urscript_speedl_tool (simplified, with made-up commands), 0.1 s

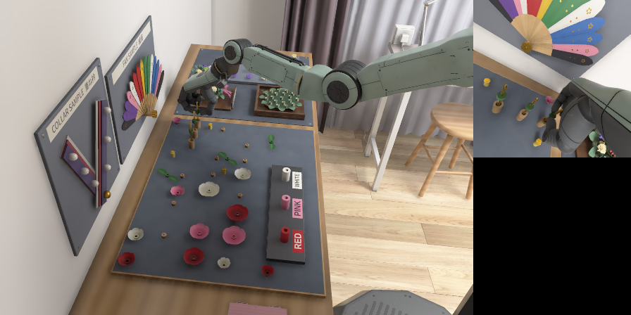R -98 746 1142, 0 100 0, -94 0 34, 6, tips 22 39 129, 24 75 131, 8 53 90, -13 49 80. Base. Camera 809, 2 63 78, 100 -4 0

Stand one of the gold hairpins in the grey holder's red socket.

speedl(in_tool([0.000, 0.000, 0.000, 0.00, 0.00, 0.00]), a=5)
rq_move(250)
set_thumb([0.000, 0.000, 0.000])
set_index([0.000, -0.021, 0.006])
set_middle([0.000, 0.000, 0.000])
set_ring([0.000, 0.000, 0.000])
set_base([0.000, 0.000, 0.00])
